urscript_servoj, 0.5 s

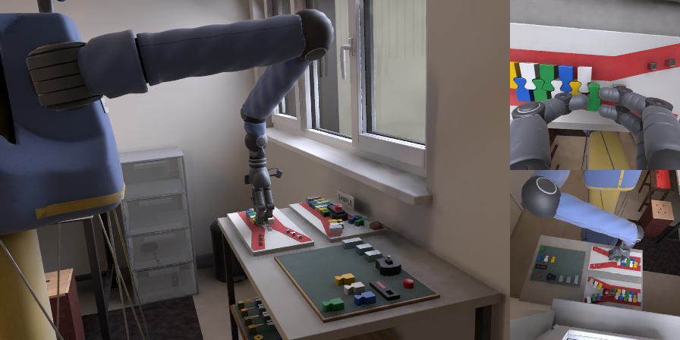R joints 98 11 -120 108 -62 -1 -77, 626 44 54, -1 -1 -100, -14 -99 1, 15, tips 0 -22 159, 15 15 160, -15 17 161. Torso joints 738. Camera 59 -1309 537, 37 90 -21, 92 -39 -7
servoj([1.7121, 0.1872, -2.0990, 1.8921, -1.0738, -0.0126, -1.3363])
rq_move(229)
set_thumb([0.000, -0.022, 0.159])
set_index([0.015, 0.015, 0.160])
set_middle([-0.015, 0.017, 0.161])
set_torso([0.738])

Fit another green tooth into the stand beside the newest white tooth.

servoj([1.6991, 0.1779, -2.1146, 1.8772, -1.0581, -0.0230, -1.3421])
rq_move(254)
set_thumb([0.000, -0.016, 0.157])
set_index([0.015, 0.012, 0.159])
set_middle([-0.015, 0.012, 0.158])
set_torso([0.740])
